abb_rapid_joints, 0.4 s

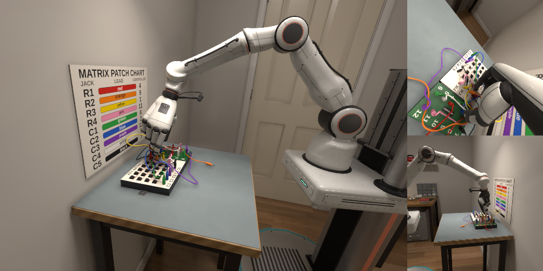R joints 8 37 81 -136 -62 87, 730 -34 97, 20 -30 -93, 15 95 -28, 46, tips 21 20 176, 22 113 177, 8 62 105, -14 57 94, -30 56 85. Torso joints 516. Base. Camera 557 677 413, 0 -94 -34, -100 -3 9
MoveAbsJ [7.8,37.0,81.2,-136.5,-61.5,86.5], vmax, fine, tool0;
g_MoveTo 46.4;
Set_thumb [21.2,19.9,176.2];
Set_index [21.7,113.3,177.5];
Set_middle [8.4,61.9,105.2];
Set_ring [-13.8,57.1,93.7];
Set_little [-30.0,55.6,84.6];
Set_torso [516.2];
Set_base [0.0,0.0,0.0];

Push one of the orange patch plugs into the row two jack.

MoveAbsJ [9.1,32.3,90.4,-128.2,-51.9,69.2], vmax, fine, tool0;
g_MoveTo 29.7;
Set_thumb [22.3,29.9,158.5];
Set_index [22.9,98.7,156.4];
Set_middle [8.2,62.1,105.2];
Set_ring [-13.8,57.2,93.8];
Set_little [-30.3,55.9,84.4];
